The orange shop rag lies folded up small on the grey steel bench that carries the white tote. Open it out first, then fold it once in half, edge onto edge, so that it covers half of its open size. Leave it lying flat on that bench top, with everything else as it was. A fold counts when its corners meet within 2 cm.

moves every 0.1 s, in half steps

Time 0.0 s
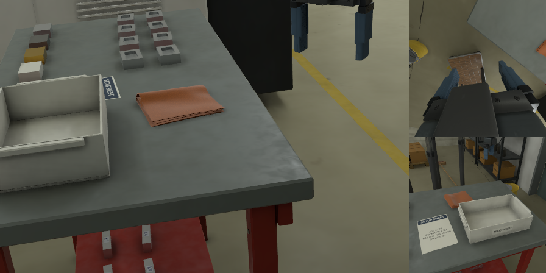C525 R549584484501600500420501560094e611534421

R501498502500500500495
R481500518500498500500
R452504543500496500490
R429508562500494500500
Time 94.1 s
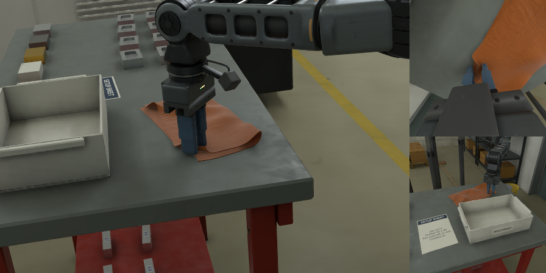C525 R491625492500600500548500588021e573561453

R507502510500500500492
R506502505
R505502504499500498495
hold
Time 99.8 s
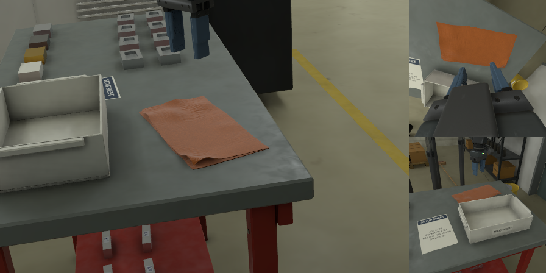C525 R492588513500600500564500423055e565540462

R502494503500506500500
hold
hold
hold
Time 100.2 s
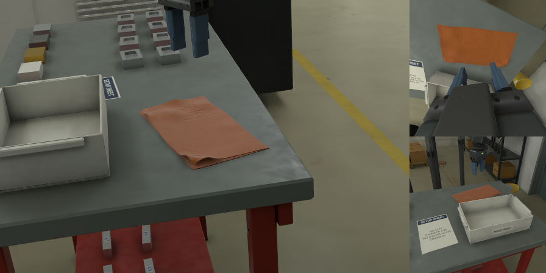C525 R492588514500600500562500421055e565539463

hold
hold
hold
hold
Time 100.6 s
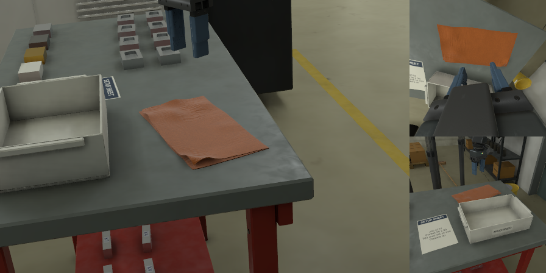C525 R492588514500600500562500422055e565539463

hold
hold
hold
hold
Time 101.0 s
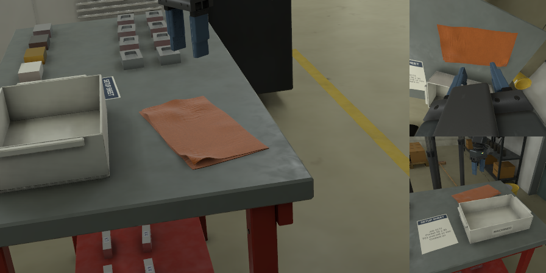C525 R492588514500600500562500422055e565539463

done
